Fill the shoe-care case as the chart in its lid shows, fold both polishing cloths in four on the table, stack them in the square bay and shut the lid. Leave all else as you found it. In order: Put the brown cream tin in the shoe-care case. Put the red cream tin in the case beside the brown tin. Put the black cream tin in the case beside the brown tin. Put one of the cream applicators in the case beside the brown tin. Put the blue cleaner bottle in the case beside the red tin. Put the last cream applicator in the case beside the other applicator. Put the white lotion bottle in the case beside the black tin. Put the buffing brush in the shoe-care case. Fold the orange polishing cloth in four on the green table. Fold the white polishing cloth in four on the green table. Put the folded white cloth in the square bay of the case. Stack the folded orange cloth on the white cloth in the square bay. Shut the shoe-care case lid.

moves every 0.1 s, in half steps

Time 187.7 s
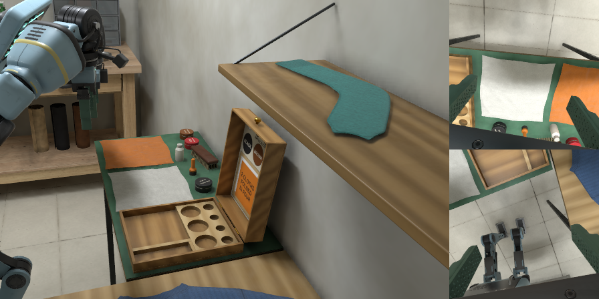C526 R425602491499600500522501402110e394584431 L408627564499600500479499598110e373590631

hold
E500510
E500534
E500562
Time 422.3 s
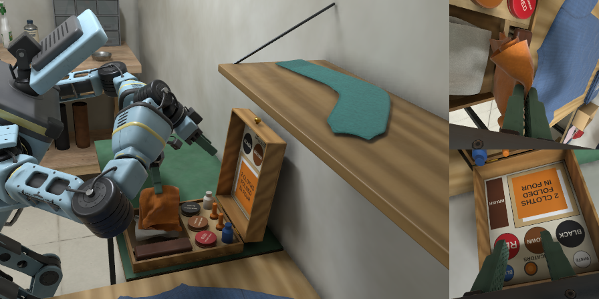C526 R498630515566571524466500594040e446625434 L463663505524571434524430433004e414616610

L501514496496500499500
L501518496494500498500
L501520498494498498500
L501522498496498499500
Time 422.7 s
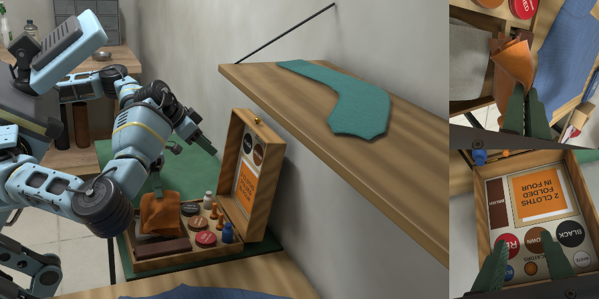C526 R498630515566571524466500594040e446625434 L463667505525568432524427436004e414618611

L500522500496500499500
L499522502496500499500
L500522506
L497522508498500499500
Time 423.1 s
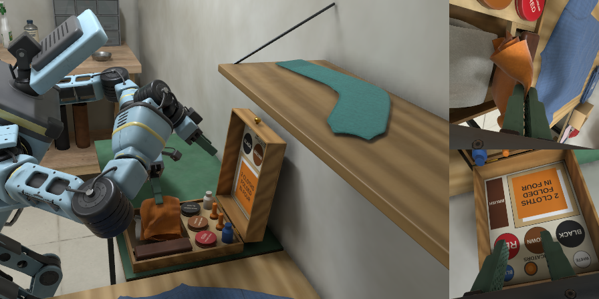C526 R498630515566571524466500594040e446625434 L463671505526567430523425438004e415621612

L497520508
L498520510
L495520513502500501500
L495520515
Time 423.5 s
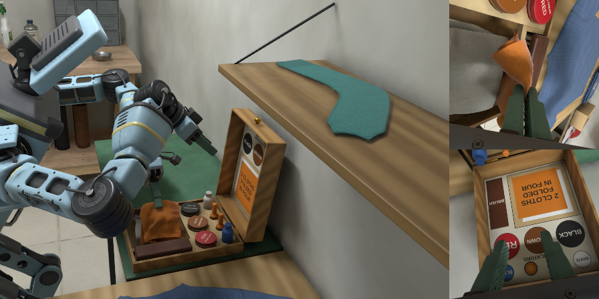C526 R498630515566571524466500594040e446625434 L462676507526567430523425438004e414623614

L495518515504500501500
L494520517504500501500
L494518517504500501500
L494518517504500501500
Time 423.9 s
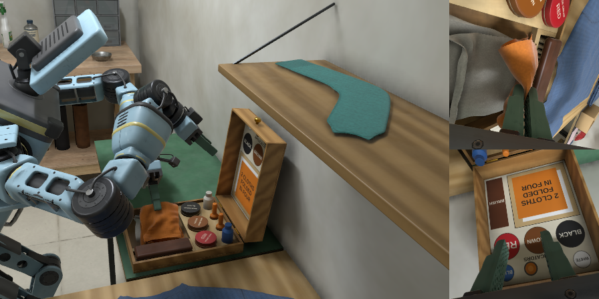C526 R498630515566571524466500594040e446625434 L461680511525569432524427436004e414624616

L493518519506500502500
L493518519506500502500
L494518517506500502500
L495516515506500502500
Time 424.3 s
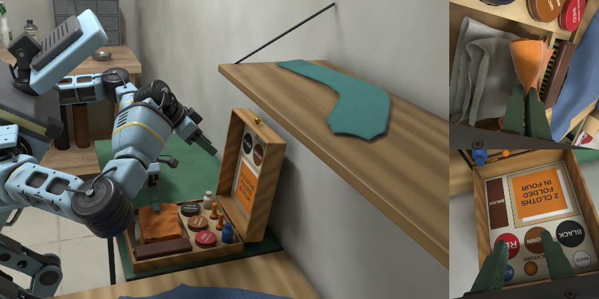C526 R498630515566571524466500594040e446625434 L460684514525571434525430433004e414624618

L496512511
L497508508502500501500
L499504504
hold
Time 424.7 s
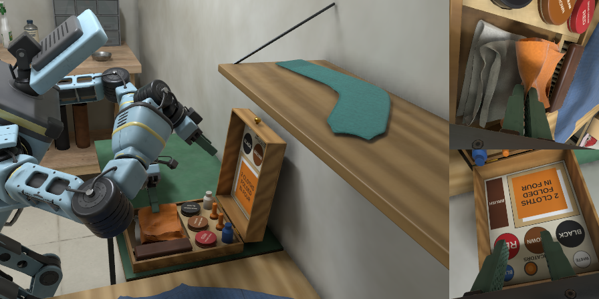C526 R498630515566571524466500594040e446625434 L459686517524573436525432432004e413624619

hold
L499504504502500501500
L495510509504500501500
L493514512506500502500e497488503
L493516514506500502500e499490502
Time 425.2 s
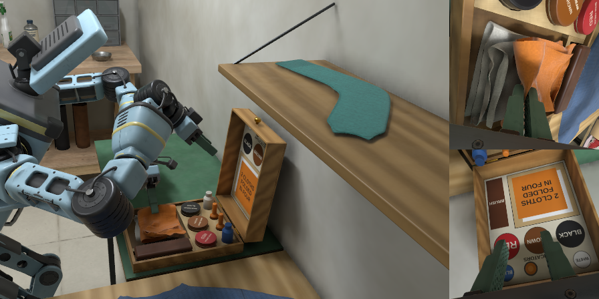C526 R498630515566571524466500594040e446625434 L458688519523575438526434430004e413623619

L491516514506500502500
L491518514508500503500
L495508513506500502500
L494512511504500501500
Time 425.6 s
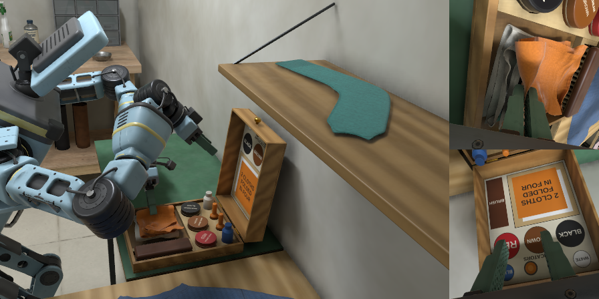C526 R498630515566571524466500594040e447626435 L456691521522578442527438427004e413622620

L498506506502500501500
L499502502
hold
hold
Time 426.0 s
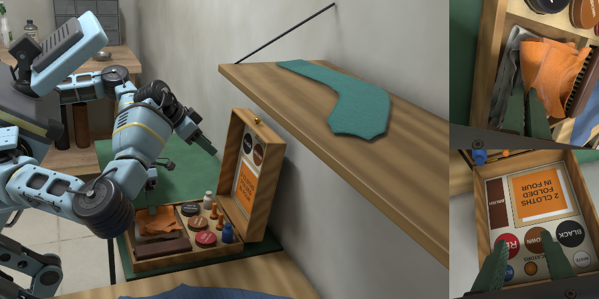C526 R498630515566571524466500594040e447626435 L456692522522579442527438426004e413622620

L499498502504500501510
L497496503506500502515
L497494503506500502500
L499494504506500502509
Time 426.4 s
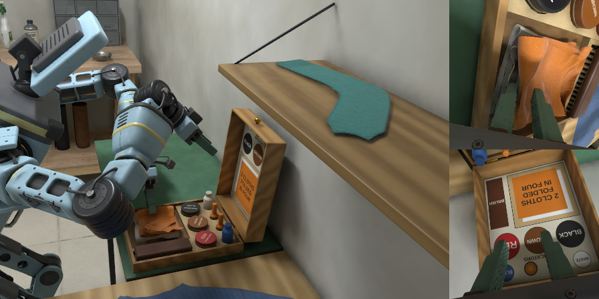C526 R498630515566571524466500594040e447626435 L456691523521581445528441424025e413621619

L499494504506500502500
L499496504505500504500
L499498502
hold
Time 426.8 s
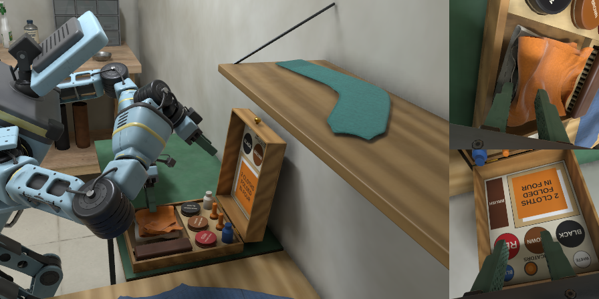C526 R498630515566571524466500594040e447626435 L455690524519583447529444422028e413620619

hold
L499494504
L497488508
L495480513503500499500
L494472517
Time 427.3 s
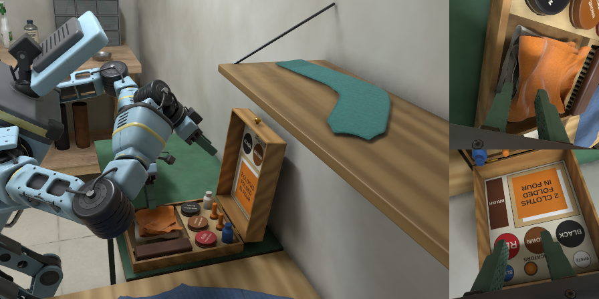C526 R498630515566571524466500594040e447626435 L455688525519583448529445422028e412618620

L493468519504500501500
L491470520
L493468521502500501500
L492466523504500501500
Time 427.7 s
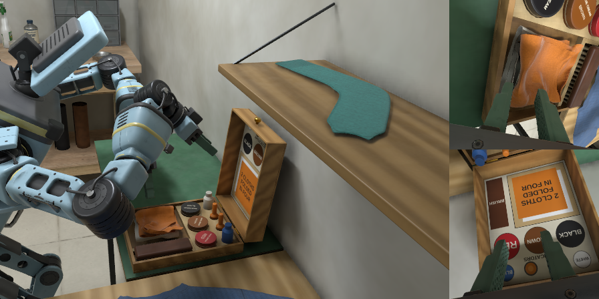C526 R498630515566571524466500594040e447626435 L453681530519584450529446421028e410613624

L490466522504500501500
L491466520504500501500
L493470519504500501500
L493472519
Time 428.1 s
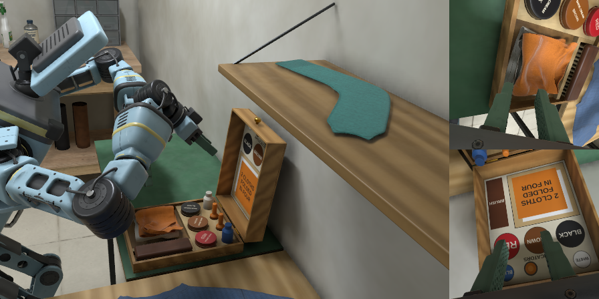C526 R498630515566571524466500594040e447626435 L451674534518586452530449419028e407609628

L495480515502500501500
L497486509502500501500
L499494502
L500498500
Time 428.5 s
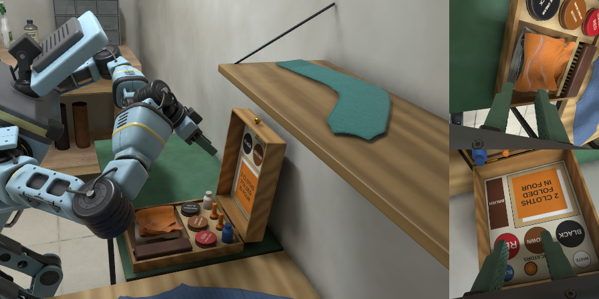C526 R498630515566571524466500594040e447626435 L451670537518587453530450419028e405607630

hold
hold
B499500500
B491500500
B476500500
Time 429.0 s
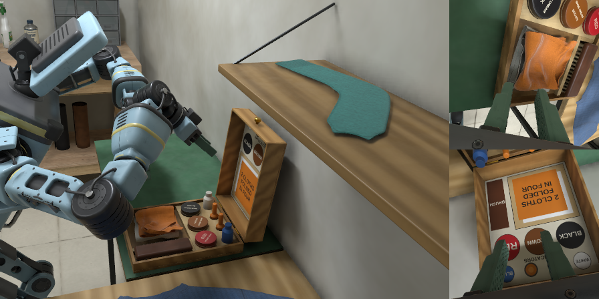C526 R497630515566571524466500594040e445626434 L449671536518587453530450419028e404607629

B461500500
B451500501
B448500501
B454500500
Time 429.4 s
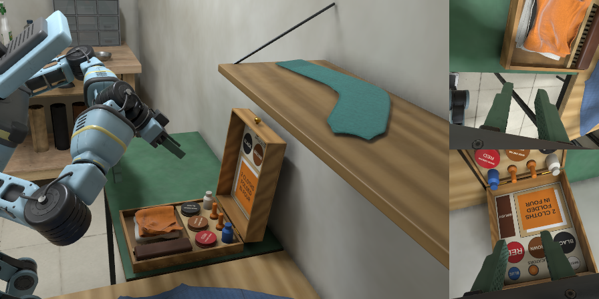C526 R475629507566571524465500594040e427626428 L428670529518587453530450419028e386607623

B465500500
B481500500
hold
hold
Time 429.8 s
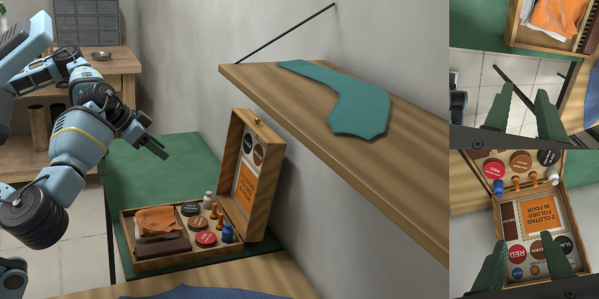C526 R468630505566571524466500594040e417626424 L421670526518587453530450419028e376607619

hold
hold
hold
hold
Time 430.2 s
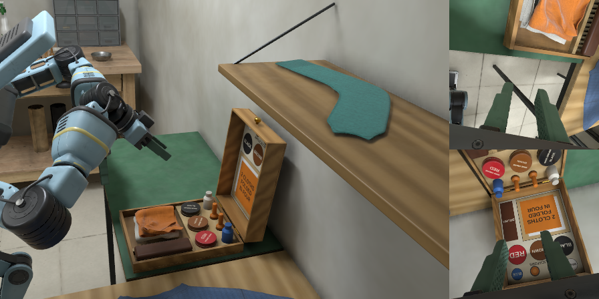C526 R469630505566571524466500594040e418626424 L422670526518587453530450419028e377607619

hold
R511494504501500498500 L497498514502500501512
R522486510501500496500 L492494529504500501500
R536476517502500494500 L485488548508500503500
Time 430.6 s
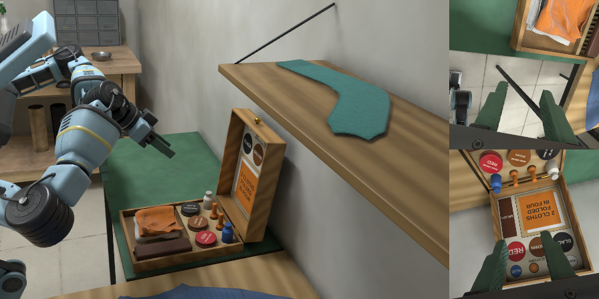C526 R472628506567570525465500594040e419626426 L420669531517588455531452418040e375606622

R547468523503500492500 L481486563509500503500
R554464526503500491500 L480484573509500503500
R558464527504500489500 L478484577511500506500
R561464526504500489500 L478484577512500507500
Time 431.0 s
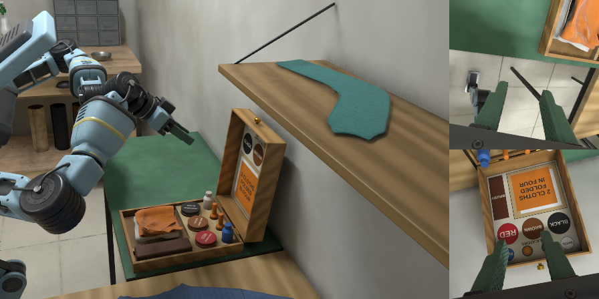C526 R485620512572564527465500594040e422624433 L416666547514591462532460414040e368604632

R561464526504500489500 L478484577513500505500
R561466526503500491500 L478484577511500504500e458484540
R560472528503500491500 L478484579511500506500
R562478529503500491500 L478484577511500506500
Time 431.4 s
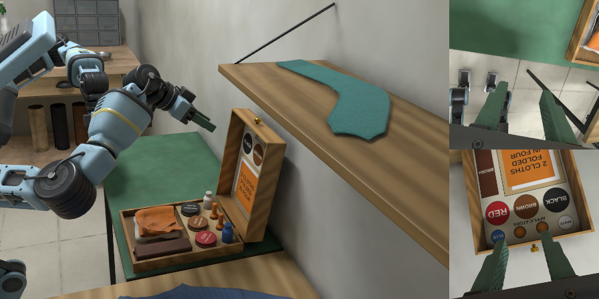C526 R497614517576559528465500594040e426621443 L412663562512594469533467412040e359601641

R564484528503500491500 L478484577511500504500
R567488526503500492500 L478484577513500505500
R566492528503500492500 L478484577513500505500
R563496527503500492500 L478484573511500504500
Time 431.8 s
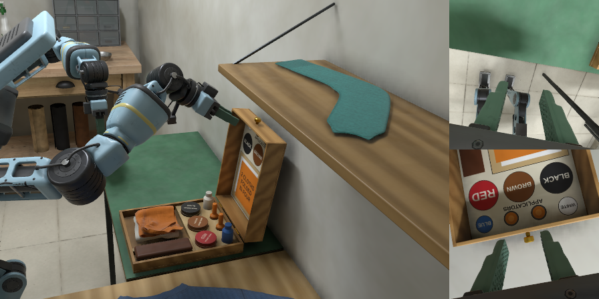C526 R513611524579553530465500594040e428620454 L406658581508597479534477409040e350601648

R556498522503500492500 L481488565509500505500
R543498518 L487490548507500505500e478510520
R528498510501500496500 L491494531506500502500e489512513
R513498505 L495498515e495508507
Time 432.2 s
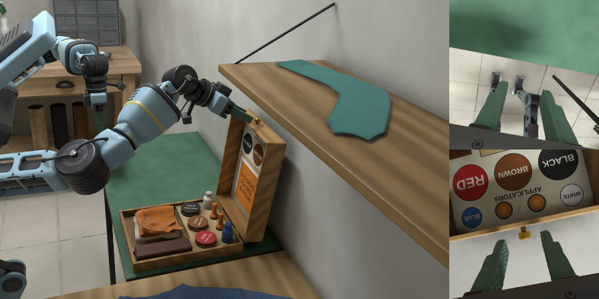C526 R521610528581550530465500594040e429619462 L404657591506598483534482408040e344602653

hold
L500500500
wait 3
R502500501
hold
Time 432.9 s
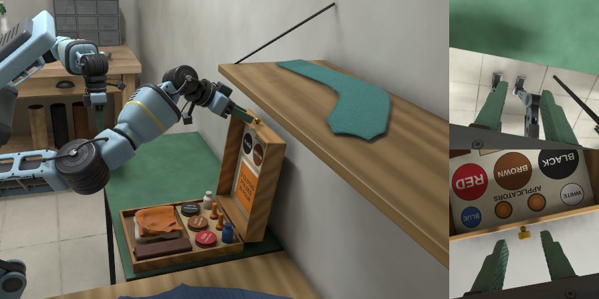C526 R522610528581550530465500594040e429619463 L403657591506598484534482408040e344603654

hold
hold
R504500501500500500496
R508502503
R513506505498500499496
